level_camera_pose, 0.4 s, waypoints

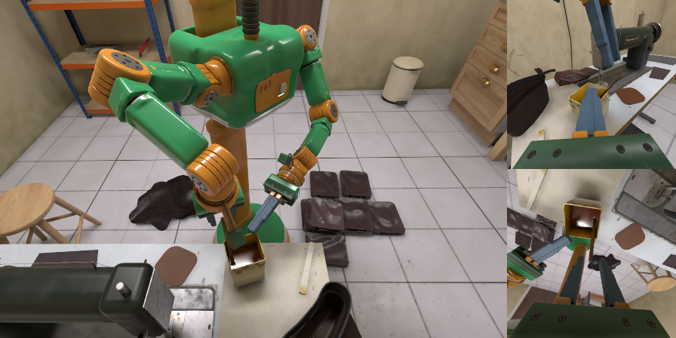R -78 459 315, -8 95 31, -95 3 -32, 30. L -14 512 325, -59 20 -78, -80 -1 60, 0. Camera 647, -2 71 71, 100 3 0
R480615329492595531405503468030 L497628331441520422420499560000

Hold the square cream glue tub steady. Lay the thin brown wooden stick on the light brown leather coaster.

R481616328491594534404501471030
